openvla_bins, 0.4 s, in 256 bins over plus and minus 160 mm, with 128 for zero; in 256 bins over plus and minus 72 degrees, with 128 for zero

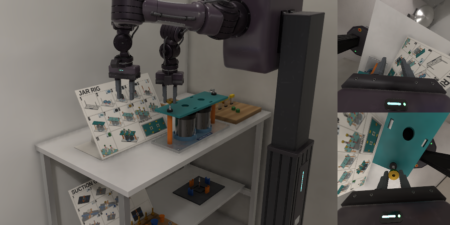R 4 -51 1544, 0 94 33, 98 6 -18, 29. L -166 -63 1420, 0 94 34, -94 -11 33, 42. Base. Camera 653, 0 -94 -33

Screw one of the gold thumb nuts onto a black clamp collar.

129 133 136 128 128 128 27 128 128 128 128 128 128 98 128 128 128
